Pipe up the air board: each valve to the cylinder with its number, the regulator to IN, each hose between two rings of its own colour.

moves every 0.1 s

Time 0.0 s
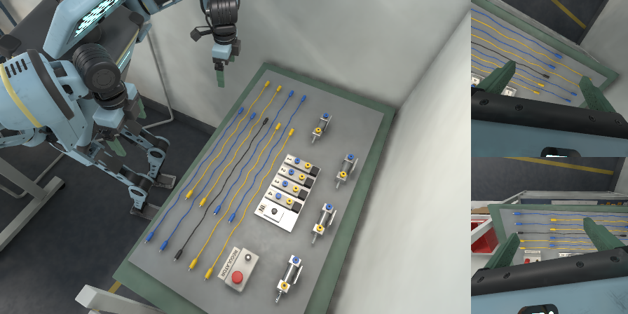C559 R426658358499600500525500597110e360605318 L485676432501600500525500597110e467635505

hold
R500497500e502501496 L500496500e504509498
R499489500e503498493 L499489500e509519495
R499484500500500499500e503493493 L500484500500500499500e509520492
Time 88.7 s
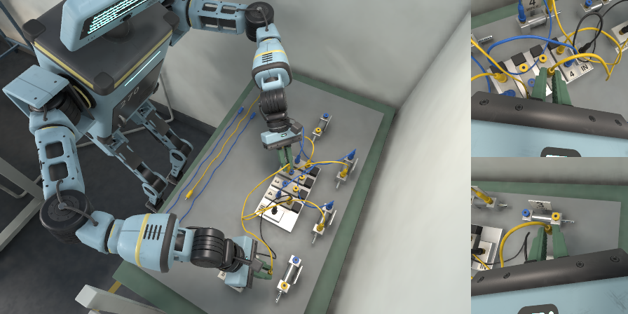C559 R513710283567573489484500401011e402659303 L533709360524573436406500465011e512658471

hold
hold
hold
hold
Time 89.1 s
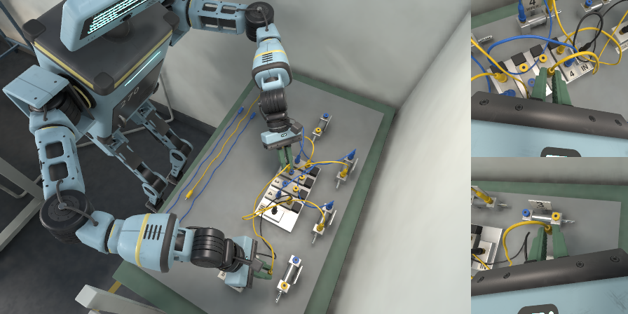C559 R513710283567573489484500401011e402659303 L533709360523574436406500465011e512658471

hold
hold
R508502497 L505502493
R515505493 L510505486
R521510490500500501500 L514510482
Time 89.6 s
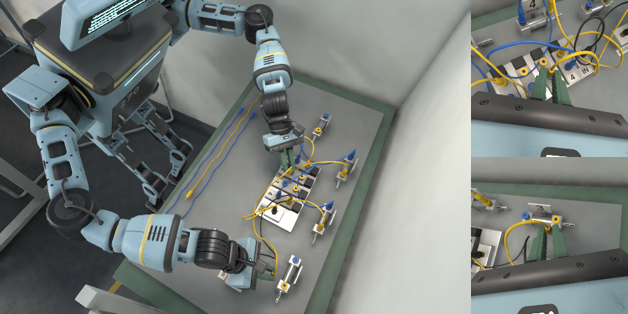C559 R516711282567573489484500401011e406661305 L535710357523574437406500465011e511659468

R521513489 L515513482
R516514492 L512513485
R510513494 L507512490
R505509497 L503509495
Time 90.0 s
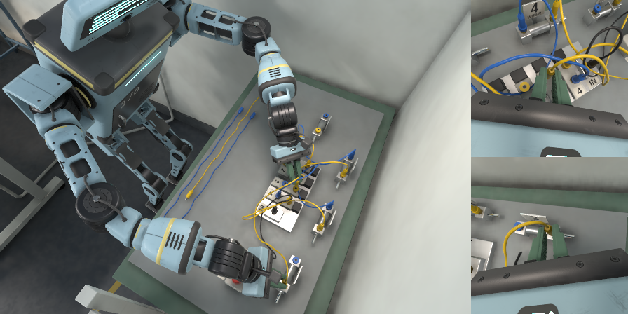C559 R524717278566574489484500401011e416666312 L540716351523574437406500465011e509664460

R502508499 L501508499
R501507500500500500500 L500507501
R500508500 L500508501
R498508500500500501500 L500507501501500500500
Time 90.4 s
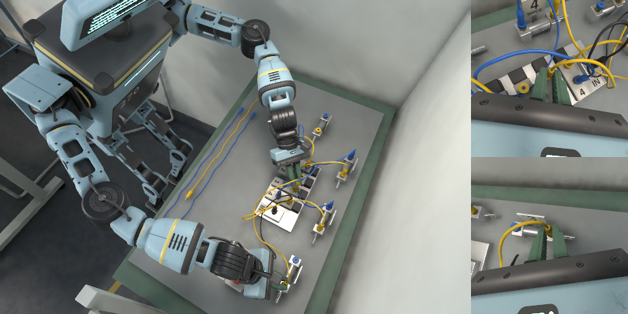C559 R524719277567574489484500401011e417668313 L541718351524573436406500465011e508665459

R498510500 L500509502
R499512501 L502511501
R500513501501500503500 L503513500
R501513500 L501514500503499501500
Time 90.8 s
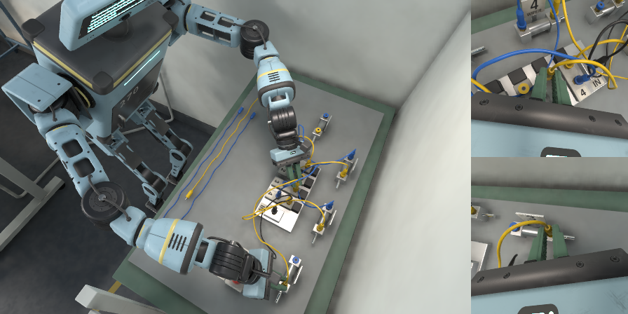C559 R524720277567573488483499401011e417668313 L541719351524573435406500466011e508666459

R500514499 L500513500
L500513501
R499514500
L501513502
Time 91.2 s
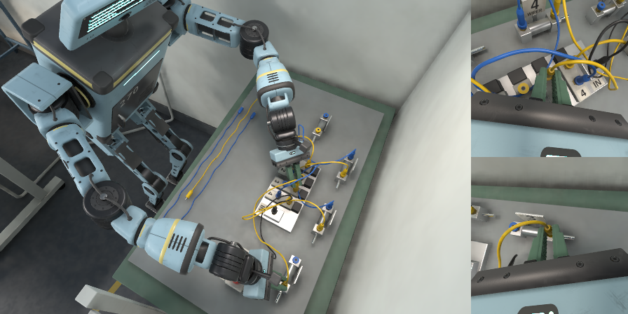C559 R524720277567573488483500401011e418669313 L541719351525572436406500465011e508666459

hold
hold
R501511500 L500521502504500502500
R502509499 L500528502505500502500
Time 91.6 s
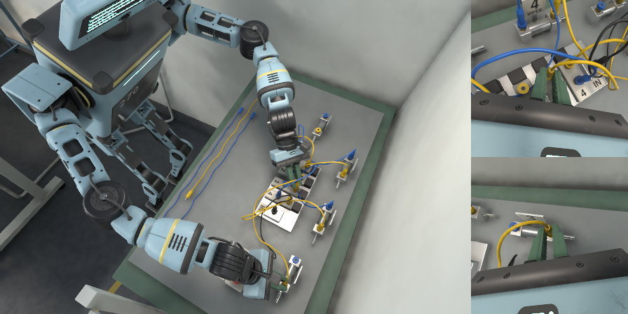C559 R524720277567573488483500401011e418669313 L541719351524572435406500465011e508667459

R502508499 L500530503506500502500
R503507499 L500531503
R502506499501500501500 L499527503
R502508499 L500526503
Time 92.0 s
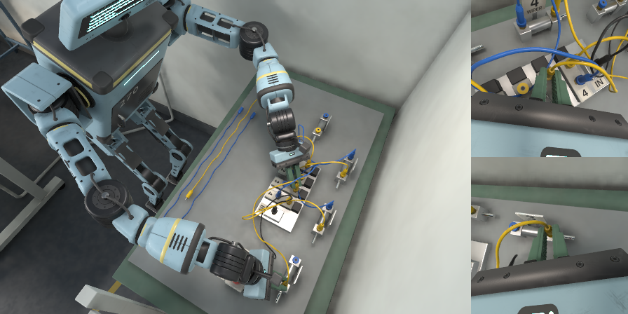C559 R524720277567574489483500401011e419669314 L541721351525572435406501465011e508667459

R500518500500500502500 L501518501504500502500
R498528501500500504500 L502509500503500502500
R497531501501500505500 L503506499
R497528501 L503505499502500501500
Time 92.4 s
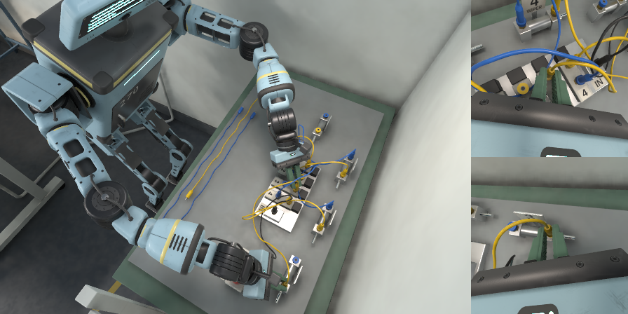C559 R524722277568573488483500401012e418670313 L541721350524573436406500465011e508668458

R497528501
R497526501 L503504499
R498512501501499505500 L501501500
R499499501500499503500 L500497500
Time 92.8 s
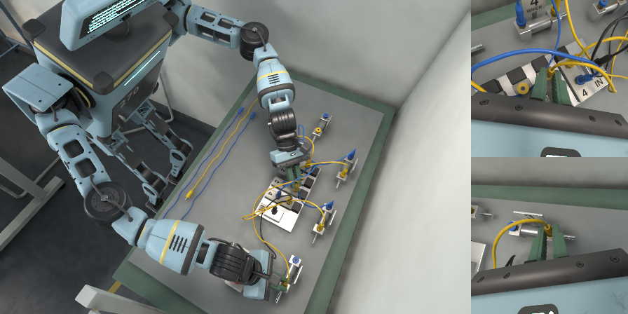C559 R524722277567573489483500401011e418670313 L541721350524573436406500465011e508667458

R500496501500499502500
L500497501
hold
hold
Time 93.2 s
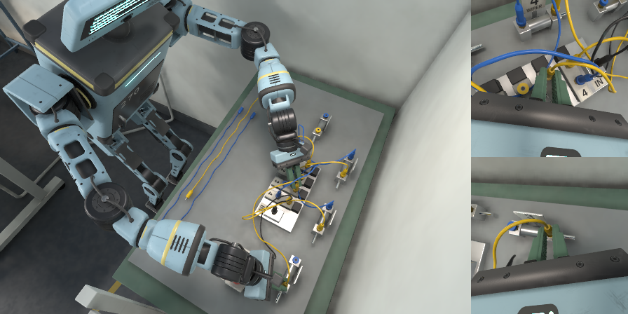C559 R524722277566574489484500401011e418669313 L541721350523574437406500465011e508667459

R500496501500500499512 L500497501499500500512
hold
L499499501
hold
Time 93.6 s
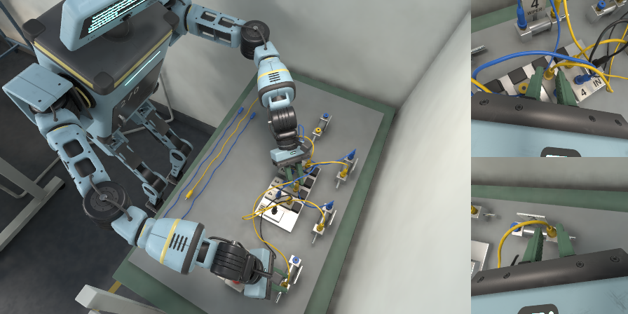C559 R524720278567574489484500401023e418668313 L541719351524573436406500465023e508666459

R495497500 L498497503
R487485502 L495485511
R477472506499499502500e472474481 L492474521503501499500e509476521
R468465512496496507500 L487468529508503499500
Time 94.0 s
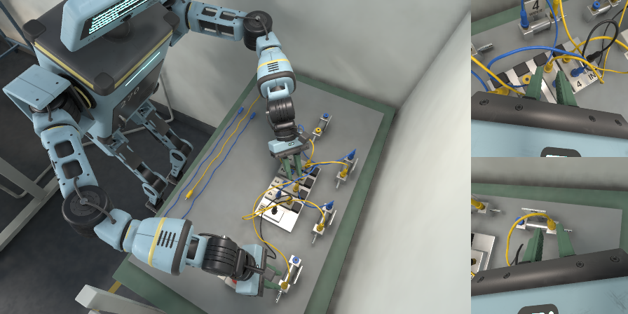C559 R519714279566574489484499401023e410662308 L539713355524574437406501466023e510661464

R462468515495493511500 L484471535512505499500
R457479517494492513500 L482480539514506500500
R460491516493491516500 L484491536516507500500
R467497513492489519500 L487497530519508499500
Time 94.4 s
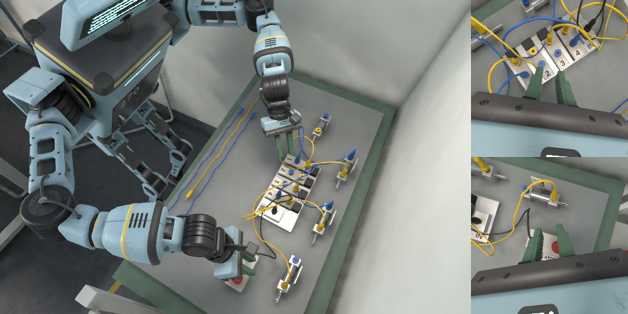C559 R501703286550586488499487401023e397651302 L531703372520586453403509476023e512650474

R472499510491487520500 L489501526522509499500
R472500510491487521500 L489501526523510499500
R470501510491488521500 L489501527523510498500
R469500511490488521500 L488500529522509498500
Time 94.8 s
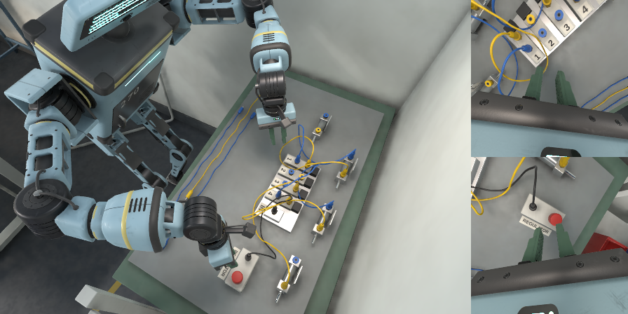C559 R488703291525595482523476406023e397646303 L527704384518597482402517494023e511644471

R468500511490488520500e500487503 L488500530522509499500
R467500512491488520500e500487503 L488501531522509499500
R466501511491488521500e500489503 L488501530522509498500
R467501511491488521500e502490504 L488501530522509498500e494487489
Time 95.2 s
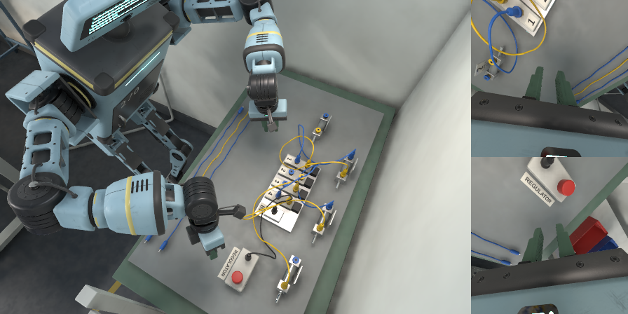C559 R473703295501596471548474416023e397641304 L521704397520597511403519513023e509640468

R469501510491488521500e504491504 L489501529523509499500e493490487
R471501509490488520500e506491505 L491500528522509499500
R473503508490487520500 L491502526522510499500
R475502507491488520500 L492502524522509498500
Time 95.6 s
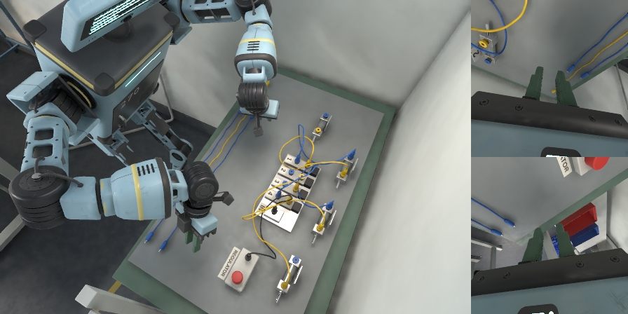C559 R461704299480587456570481431023e399637306 L517704409526588539406513532023e506636463

R472506509491489519500 L490505527521508498500
R464511513492490517500 L487509534518508498500e496493495
R460518516493491516500 L485516538516507499500e496491497
R460526516493492514500 L484524538514506499500e499499498
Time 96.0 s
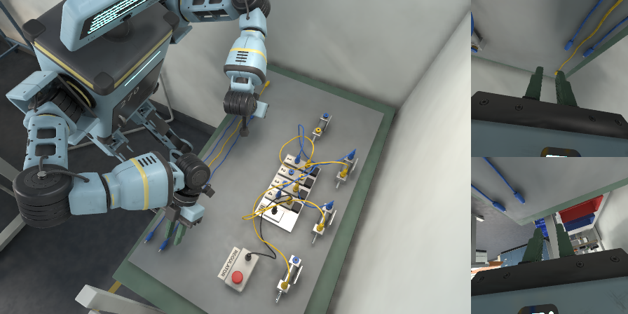C559 R445710305467574442583493444023e400637306 L512709424533574558411505545023e504634460

R466531513494493512500 L486528531512505499500
R476526509496495509500 L491523521509503500500
R486517505498497506500 L495516513506502500500
R494507502499498503500 L498507506503501500500
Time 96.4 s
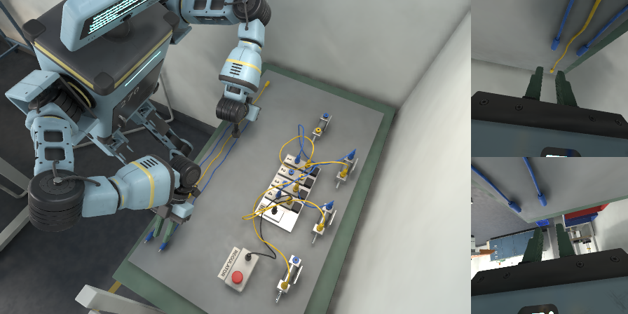C559 R436719308463567435587499451023e403641306 L508718432537567564413500550023e505638458

hold
hold
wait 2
R500508499500501500500 L500508501
R499516498 L501516502
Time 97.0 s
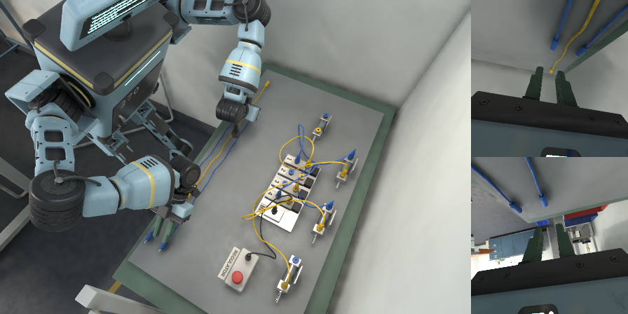C559 R436720308463567435587500450023e403642306 L508719432537567565413500550023e505639458

R498522498 L502522503500501500500
R498524497 L502523504
R498522497 L502521504
R498518498 L501518502
